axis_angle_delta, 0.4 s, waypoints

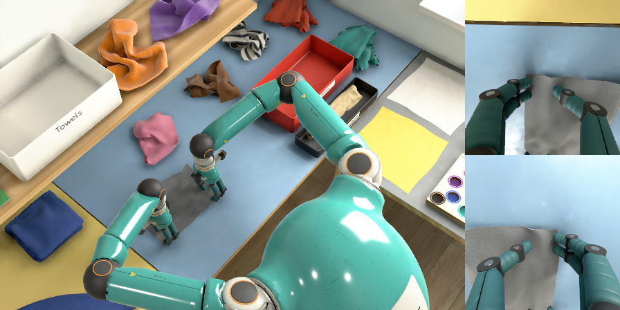R 488 -60 19, -2 0 -100, -100 -3 2, 32, tips 0 -25 145, 12 24 146, -12 24 146. L 497 136 18, -1 0 -100, 100 -3 -1, 32, tips 0 25 146, 12 -24 147, -12 -24 147. Base. Camera -251 590 1614, 40 -41 -82, -75 -65 -4

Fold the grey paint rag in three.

right position: 0.0 0.0 -0.3; rotation: 0.02 0.97 0.24 0.2; gripper: 3.4; thumb: 0.0 -0.2 0.1; index: 0.0 -0.1 0.0; middle: 0.0 0.1 0.1
left position: 0.1 0.0 -0.4; rotation: -0.31 -0.85 0.43 0.1; gripper: 3.2; thumb: 0.0 0.0 0.0; index: 0.0 0.0 0.0; middle: 0.0 -0.1 0.0
base: 0.0 0.0 0.0
